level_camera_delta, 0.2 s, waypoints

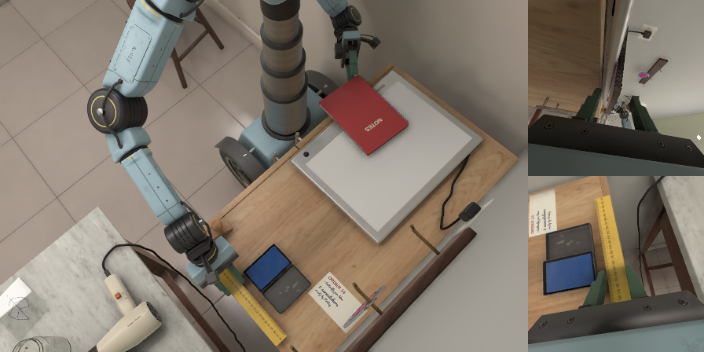R -155 1023 124, 38 82 -43, -74 -1 -68, 33. L 182 1025 709, 1 0 -100, 0 -100 0, 51. Camera 1055, -7 93 37, 100 8 0

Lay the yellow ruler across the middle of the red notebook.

R498470503500500500467 L482486512498503498533
